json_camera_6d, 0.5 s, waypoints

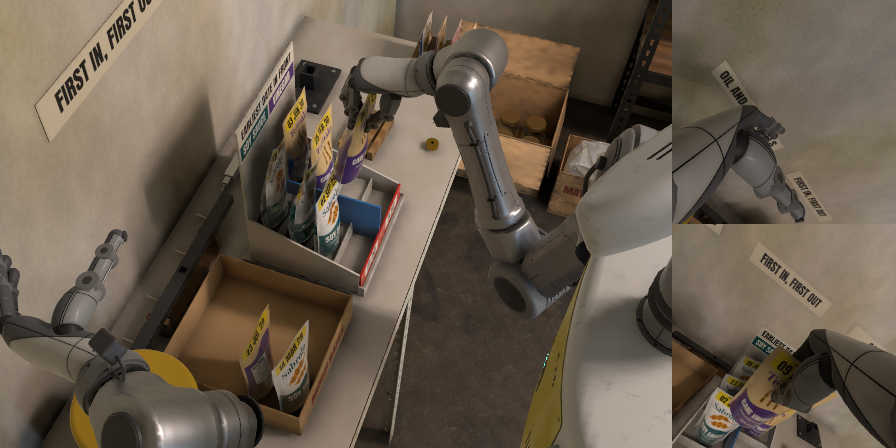R 33 -166 1310, -31 48 82, -89 -46 -7, 3, tips 16 33 135, 25 52 135, 6 53 136, -11 52 132. L -274 26 805, -9 -80 59, 97 -21 -14, 104, tips 9 10 133, 25 -112 135, 7 -113 135, -11 -113 131. Base. Camera 1294, 0 -61 -79
{"right": {"position": [0.033, -0.166, 1.310], "rotation": [-0.342, 0.747, -0.571, -0.887, -0.456, -0.065], "gripper": 0.003, "thumb": [0.016, 0.033, 0.135], "index": [0.025, 0.052, 0.135], "middle": [0.006, 0.053, 0.136], "ring": [-0.011, 0.052, 0.132]}, "left": {"position": [-0.274, 0.026, 0.805], "rotation": [-0.237, -0.558, -0.795, 0.968, -0.208, -0.143], "gripper": 0.104, "thumb": [0.009, 0.010, 0.133], "index": [0.025, -0.112, 0.135], "middle": [0.007, -0.113, 0.135], "ring": [-0.011, -0.113, 0.131]}, "base": [0.000, 0.000, 0.000]}

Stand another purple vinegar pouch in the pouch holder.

{"right": {"position": [0.055, -0.225, 1.368], "rotation": [-0.343, 0.746, -0.571, -0.886, -0.459, -0.067], "gripper": 0.000, "thumb": [0.017, 0.045, 0.132], "index": [0.024, 0.048, 0.133], "middle": [0.007, 0.050, 0.134], "ring": [-0.011, 0.052, 0.131]}, "left": {"position": [-0.275, 0.025, 0.805], "rotation": [-0.237, -0.558, -0.795, 0.968, -0.208, -0.142], "gripper": 0.104, "thumb": [0.009, 0.010, 0.133], "index": [0.025, -0.112, 0.135], "middle": [0.007, -0.113, 0.135], "ring": [-0.011, -0.113, 0.131]}, "base": [0.000, 0.000, 0.000]}
